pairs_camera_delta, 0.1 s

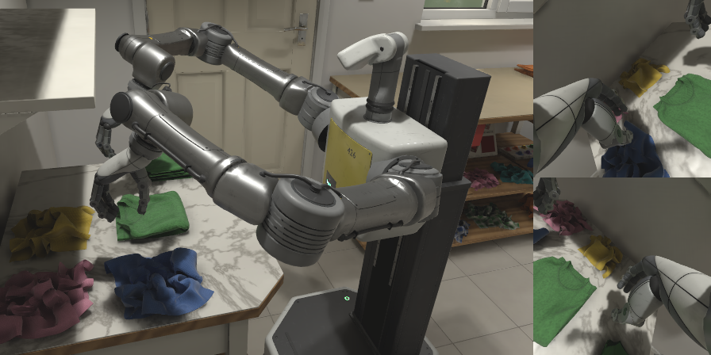R -352 -63 1159, 1 86 51, -89 25 -39, 41, tips 14 22 134, 25 79 135, 7 80 135, -11 81 131. L -281 62 937, 4 87 49, 100 -6 4, 39, tips 14 -23 134, 25 -78 135, 7 -78 135, -12 -79 132. Base. Camera 1457, 5 -87 -49

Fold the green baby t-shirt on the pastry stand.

R: position x=+30 y=+12 z=-12 rotation rx=-1.2 ry=+0.2 rz=+2.6 grip=+3 thumb thumb_x=+0 thumb_y=-2 thumb_z=+0 index index_x=+0 index_y=+1 index_z=+0 middle middle_x=+0 middle_y=+2 middle_z=+0 ring ring_x=+0 ring_y=+2 ring_z=+0 | L: position x=+7 y=+4 z=-9 rotation rx=-0.1 ry=-0.9 rz=+0.1 grip=-1 thumb thumb_x=+0 thumb_y=+0 thumb_z=+0 index index_x=+0 index_y=+0 index_z=+0 middle middle_x=+0 middle_y=+1 middle_z=+0 ring ring_x=+0 ring_y=+0 ring_z=+0 | base forward=+0 left=+0 turn_left=+0.0
